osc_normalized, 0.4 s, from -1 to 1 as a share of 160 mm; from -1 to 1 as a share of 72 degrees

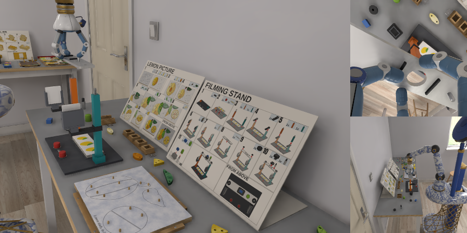R 421 -148 312, 1 1 -100, 14 -99 -1, 38, tips 0 -16 131, 32 6 139, -32 5 139. Base. Camera 167 -1270 476, 51 79 -33, 85 -53 4

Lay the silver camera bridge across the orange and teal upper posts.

[-0.184, -0.248, 0.008, -0.002, -0.001, -0.076, 0.67, 0.000, 0.000, 0.000, 0.000, 0.000, 0.000, 0.000, 0.000, 0.000, 0.000, 0.000, 0.000]
